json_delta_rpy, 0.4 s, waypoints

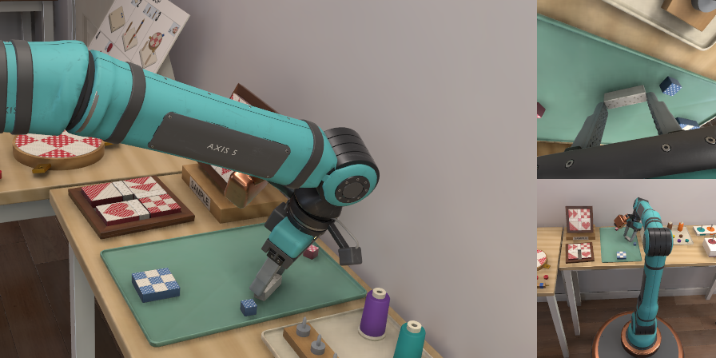R 514 233 32, -32 21 -92, -55 -84 0, 56. Camera 366 -694 635, 13 90 -43, 99 -10 9

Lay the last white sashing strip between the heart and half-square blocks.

{"arm": {"position": {"x": -27.9, "y": 22.8, "z": 40.0}, "rotation": {"roll": -0.1, "pitch": 0.3, "yaw": 0.5}, "grip": 0.47}}
